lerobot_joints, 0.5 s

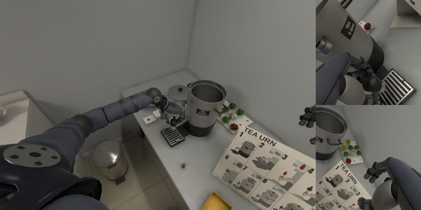R joints 111 59 -95 122 -104 73 -124, 501 -200 452, 0 0 -100, 98 18 0, 41, tips 15 19 124, 23 75 126, 6 75 126, -10 40 66, -22 39 60. L joints 36 41 -44 89 63 -57 -18, 572 203 155, 0 0 -100, -70 71 0, 40, tips 15 -19 125, 24 -74 125, 6 -74 125, -10 -40 66, -21 -40 59. Torso joints 799. Base. Camera 120 41 762, 61 35 -71, 50 -87 0
{"right_j1.pos": 110.9, "right_j2.pos": 59.4, "right_j3.pos": -95.2, "right_j4.pos": 122.1, "right_j5.pos": -104.3, "right_j6.pos": 73.0, "right_j7.pos": -124.3, "right_grip.pos": 42, "right_thumb_x.pos": 14.7, "right_thumb_y.pos": 19.2, "right_thumb_z.pos": 124.3, "right_index_x.pos": 23.3, "right_index_y.pos": 75.1, "right_index_z.pos": 125.5, "right_middle_x.pos": 5.9, "right_middle_y.pos": 74.5, "right_middle_z.pos": 125.7, "right_ring_x.pos": -9.8, "right_ring_y.pos": 40.0, "right_ring_z.pos": 65.9, "right_little_x.pos": -21.5, "right_little_y.pos": 39.1, "right_little_z.pos": 59.6, "left_j1.pos": 36.4, "left_j2.pos": 41.1, "left_j3.pos": -44.3, "left_j4.pos": 88.5, "left_j5.pos": 63.0, "left_j6.pos": -56.7, "left_j7.pos": -17.5, "left_grip.pos": 42, "left_thumb_x.pos": 14.9, "left_thumb_y.pos": -18.8, "left_thumb_z.pos": 124.6, "left_index_x.pos": 24.0, "left_index_y.pos": -74.3, "left_index_z.pos": 125.5, "left_middle_x.pos": 6.4, "left_middle_y.pos": -74.2, "left_middle_z.pos": 125.2, "left_ring_x.pos": -9.8, "left_ring_y.pos": -40.4, "left_ring_z.pos": 66.0, "left_little_x.pos": -21.3, "left_little_y.pos": -39.7, "left_little_z.pos": 59.2, "t1.pos": 799.2, "forward.pos": 0.0, "left.pos": 0.0, "turn_left.pos": 0.0}

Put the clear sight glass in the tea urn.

{"right_j1.pos": 110.9, "right_j2.pos": 59.4, "right_j3.pos": -95.2, "right_j4.pos": 122.1, "right_j5.pos": -104.3, "right_j6.pos": 73.0, "right_j7.pos": -124.3, "right_grip.pos": 42, "right_thumb_x.pos": 14.9, "right_thumb_y.pos": 19.2, "right_thumb_z.pos": 124.3, "right_index_x.pos": 23.3, "right_index_y.pos": 75.1, "right_index_z.pos": 125.5, "right_middle_x.pos": 5.8, "right_middle_y.pos": 74.5, "right_middle_z.pos": 125.7, "right_ring_x.pos": -9.8, "right_ring_y.pos": 40.0, "right_ring_z.pos": 66.1, "right_little_x.pos": -21.4, "right_little_y.pos": 39.0, "right_little_z.pos": 60.1, "left_j1.pos": 30.0, "left_j2.pos": 37.1, "left_j3.pos": -40.6, "left_j4.pos": 98.2, "left_j5.pos": 30.3, "left_j6.pos": -64.8, "left_j7.pos": 28.1, "left_grip.pos": 42, "left_thumb_x.pos": 15.5, "left_thumb_y.pos": -19.0, "left_thumb_z.pos": 124.6, "left_index_x.pos": 24.0, "left_index_y.pos": -73.7, "left_index_z.pos": 125.5, "left_middle_x.pos": 6.4, "left_middle_y.pos": -74.3, "left_middle_z.pos": 125.2, "left_ring_x.pos": -9.8, "left_ring_y.pos": -40.4, "left_ring_z.pos": 66.1, "left_little_x.pos": -20.8, "left_little_y.pos": -38.8, "left_little_z.pos": 59.9, "t1.pos": 799.2, "forward.pos": 0.1, "left.pos": 0.0, "turn_left.pos": 0.0}
